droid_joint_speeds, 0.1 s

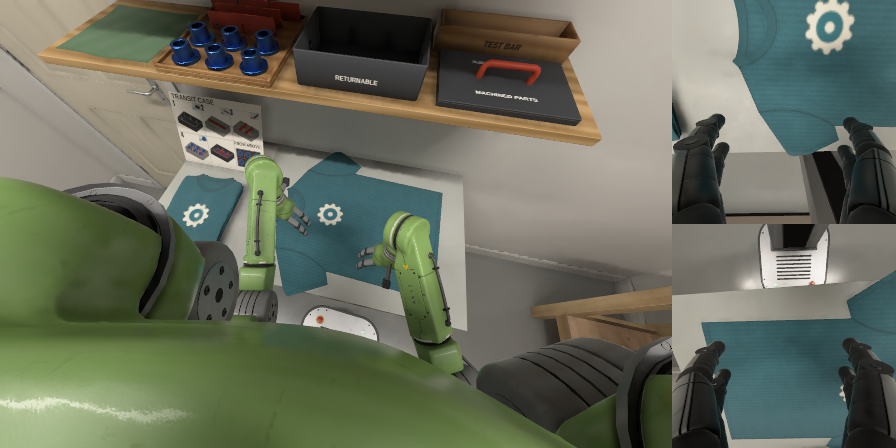R joints -29 -50 69 92 122 146 61, 305 -72 201, 0 0 -100, 0 100 0, 126, tips 18 -74 147, 18 74 147, -18 74 147, -18 -74 147. L joints 14 -40 68 85 60 -148 136, 366 269 201, 0 0 -100, 0 -100 0, 126, tips 18 74 147, 18 -74 147, -18 -74 147, -18 74 147. Torso joints 842. Base. Camera 87 17 868, 43 12 -89, 27 -96 0

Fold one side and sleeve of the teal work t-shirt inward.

[-0.02, -0.04, -0.01, 0.06, 0.00, 0.00, 0.02, 0.00, 0.000, 0.000, 0.000, 0.000, 0.000, 0.000, 0.000, 0.000, 0.000, 0.000, 0.000, 0.000, 0.01, -0.05, 0.01, 0.06, 0.00, 0.00, 0.00, 0.00, 0.000, 0.000, 0.000, 0.000, 0.000, 0.000, 0.000, 0.000, 0.000, 0.000, 0.000, 0.000, 0.000, 0.000, 0.000, 0.00]
